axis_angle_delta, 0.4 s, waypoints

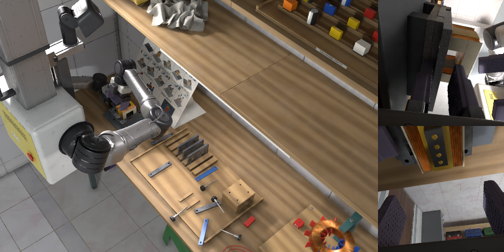R 400 161 146, -34 2 -94, -5 -100 0, 94. L 444 220 53, -5 -100 -7, -1 -7 100, 22. Base. Camera -344 -1048 1544, 47 47 -74, 73 -68 3

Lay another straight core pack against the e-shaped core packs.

right position: 0.0 0.0 0.0; rotation: 0.06 -0.97 -0.25 0.2
left position: -0.1 0.8 0.8; rotation: 0.65 0.72 -0.25 0.4
base: -0.1 0.0 0.0
